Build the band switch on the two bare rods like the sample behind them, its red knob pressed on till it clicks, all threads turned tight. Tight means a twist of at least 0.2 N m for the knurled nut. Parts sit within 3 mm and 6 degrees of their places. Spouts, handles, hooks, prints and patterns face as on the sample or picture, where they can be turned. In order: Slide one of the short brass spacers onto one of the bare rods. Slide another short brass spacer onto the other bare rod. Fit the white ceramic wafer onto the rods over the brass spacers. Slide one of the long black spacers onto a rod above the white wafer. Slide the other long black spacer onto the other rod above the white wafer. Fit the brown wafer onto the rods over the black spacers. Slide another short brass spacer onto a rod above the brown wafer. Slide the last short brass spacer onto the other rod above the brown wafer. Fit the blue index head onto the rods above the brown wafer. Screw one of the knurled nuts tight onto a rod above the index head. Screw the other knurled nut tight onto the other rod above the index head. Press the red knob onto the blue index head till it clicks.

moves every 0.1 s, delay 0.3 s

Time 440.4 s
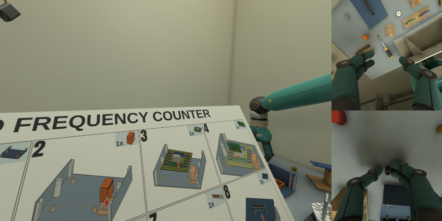C506 R598564361500600500551500414013t500485646i512514647m488515647e609483291 L427488286500600500597500476055t500537645i512464647m488464647e383444226

Rt500506500i500495500m500495500
Rt500500499i500494500m500494500
Rm500494499
Rt500505498i500497498m500496498
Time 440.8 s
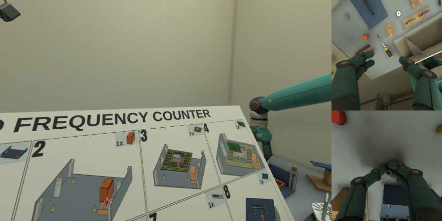C506 R598564361500600500551500414003t500490646i512510647m488511647e609483291 L427488286500600500597500476055t500537645i512464647m488464647e383444226

Rt500510496i500496497m500496497
Rt500511496i500496497m500496497
hold
Rt500508497
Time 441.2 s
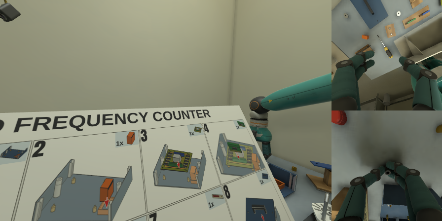C506 R598564361500600500551500414001t500489646i512507647m488508647e609483291 L427488286500600500597500476055t500537645i512464647m488464647e383444226

hold
hold
R500492500
R500482500
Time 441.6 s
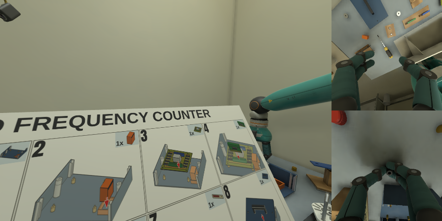C506 R598564361500600500551500414000t500492645i512507646m488510647e609483291 L427488286500600500597500476055t500537645i512464647m488464647e383444226

R501470500
R500462500
R500458500
R500457499e503477496
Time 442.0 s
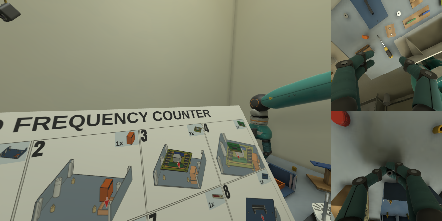C506 R598559361500600500551500414000t500492645i512507646m488510647e610479290 L427488286500600500597500476055t500537645i512464647m488464647e383444226

R500456499
R500456500
R500458500
R501456500
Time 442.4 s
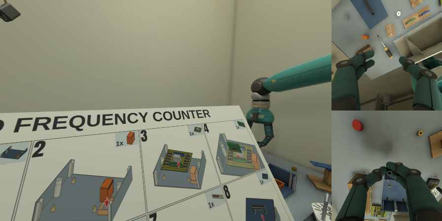C506 R598540361500600500551500414000t500492645i512507646m488510647e612469288 L427489286500600500597500476055t500537645i512464647m488464647e384444226

R500456500
R500457499
R499457499
R499457499
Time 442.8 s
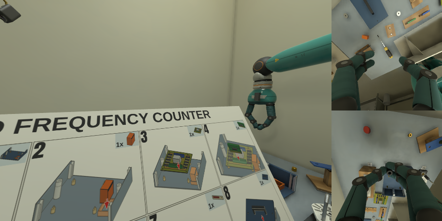C506 R598521360500600500551500414000t500492645i512507646m488510647e611462287 L427489286500600500597500476055t500537645i512464647m488464647e384444226

R495458497
R490460494
R480464488
R471470481
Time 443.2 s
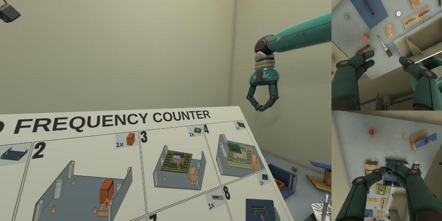C506 R597502360500600500551500414000t500492645i512507646m488510647e609456287 L427489286500600500597500476055t500537645i512464647m488464647e384444226

R463480475
R458490472
R455497471e504493494
R454500470
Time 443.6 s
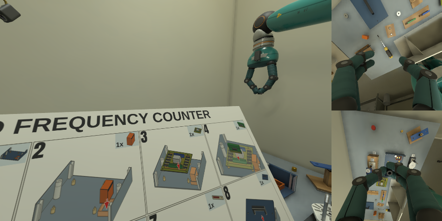C506 R587488354500600500551500414000t500492645i512507646m488510647e609451285 L427489286500600500597500476055t500537645i512464647m488464647e384444226

R454500470
R454500470
R454499470
R454500471
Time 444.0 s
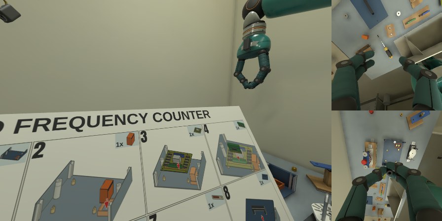C506 R568486341501600501551500414000t500492645i512507646m488510647e610448284 L427489286500600500597500476055t500537645i512464647m488464647e384444226

R454500470
R455500470
R457500472e481493509
R462500476
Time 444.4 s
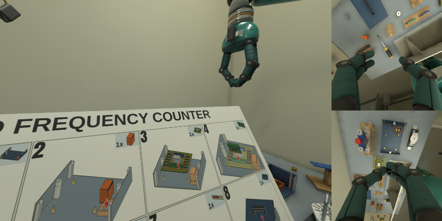C506 R547486328501600501551500414000t500492645i512507646m488510647e605447287 L427489286500600500597500476055t500537645i512464647m488464647e384444226

R472500482
R481500488
R491500494
hold
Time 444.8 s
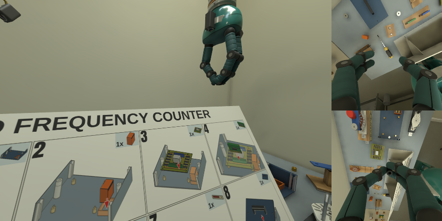C506 R530486317501600501551500414000t500492645i512507646m488510647e597444291 L427489286500600500597500476055t500537645i512464647m488464647e384444226

hold
hold
R500500500 B500501494
B499502484
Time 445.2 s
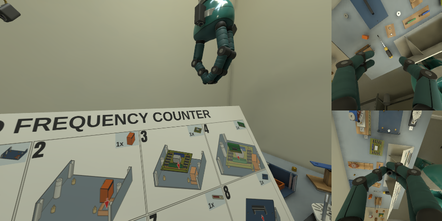C506 R526486314500600501551500414000t500492645i512507646m488510647e595444292 L427489286500600500597500476055t500537645i512464647m488464647e384444226

B498503473
B497504462
B497505452
B497506444
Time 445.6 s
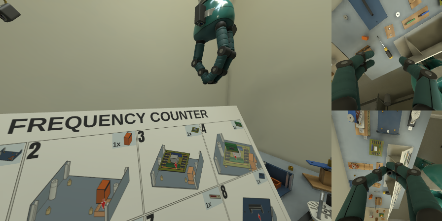C506 R526486314500600500551500414000t500492645i512507646m488510647e596444290 L427489286500600500597500476055t500537645i512464647m488464647e384444228

B496507437
B495508430
B495508425
B496509423
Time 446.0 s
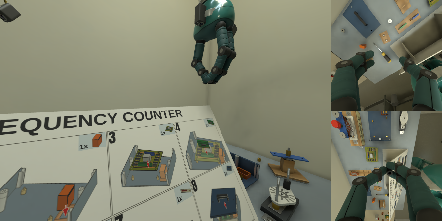C506 R526486314500600500551500414000t500492645i512507646m488510647e597444289 L427489286500600500597500476055t500537645i512464647m488464647e384444229

B496509423
B495509423
B495508424
B496508428
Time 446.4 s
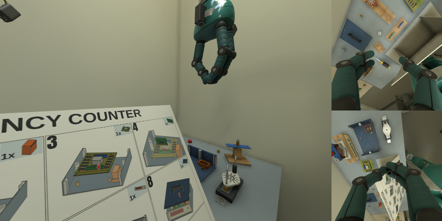C506 R526486314500600501551500414000t500492645i512507646m488510647e597444289 L427489286500600500597500476055t500537645i512464647m488464647e384444230

B496507435
B497507441
B497506449
B497505458
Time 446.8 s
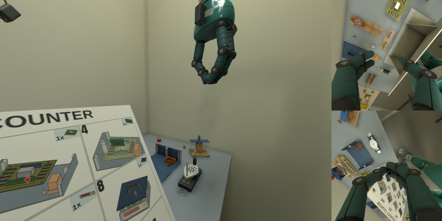C506 R526486314500600501551501414000t500492645i512507646m488510647e597444289 L427489286500600500597500476055t500537645i512464647m488464647e384444229

B498503469
B499502480
B499501491
hold
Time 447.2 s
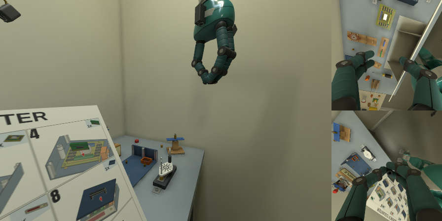C506 R526486314500600500551500414000t500492645i512507646m488510647e596444291 L427489286500600500597500476055t500537645i512464647m488464647e384444228

hold
hold
hold
R495507502500499500500
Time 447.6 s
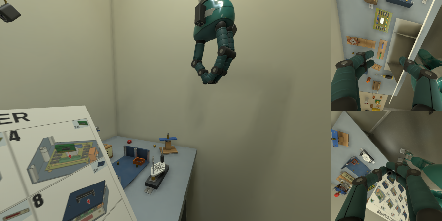C506 R526486315500600500551500414000t500492645i512507646m488510647e595444292 L427489286500600500597500476055t500537645i512464647m488464647e384444226

R489514505500497500500
R481525508500493500500
R474533511500489500500
R470539513500485500500
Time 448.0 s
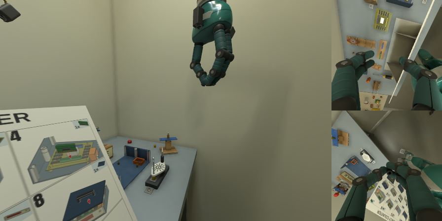C506 R524489315500600500553500415000t500492645i512507646m488510647e593445293 L427489286500600500597500476055t500537645i512464647m488464647e383444226

R469541514500483500500
R468543514500482500500
R467543514501481501500
R468543514501481501500
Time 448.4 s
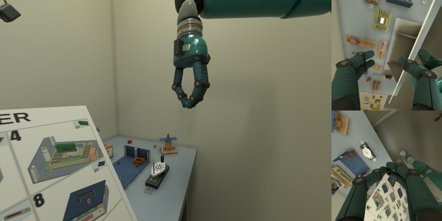C506 R512505321501600500569499428000t500492645i512507646m488510647e582454300 L427489286500600500597500476055t500537645i512464647m488464647e384444226

R469542513500482500500
R471540512500485500500
R475538510501489501500
R485530506501493501500
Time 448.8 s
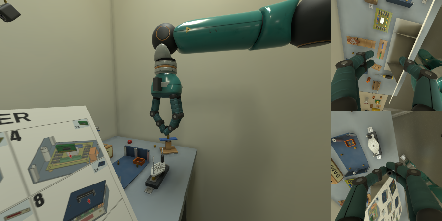C506 R498524327501600499587499451000t500492645i512507646m488510647e568465304 L427489286500600500597500476055t500537645i512464647m488464647e384444226

R495521503
R500510501501499500500
R500503500
hold
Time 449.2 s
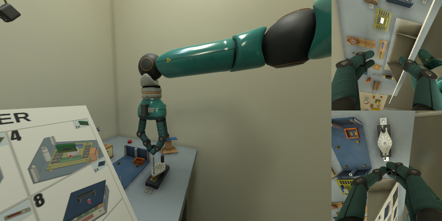C506 R491537330500600500592500461000t500492645i512507646m488510647e560472305 L427489286500600500597500476055t500537645i512464647m488464647e384444226

hold
hold
hold
hold
R500500501
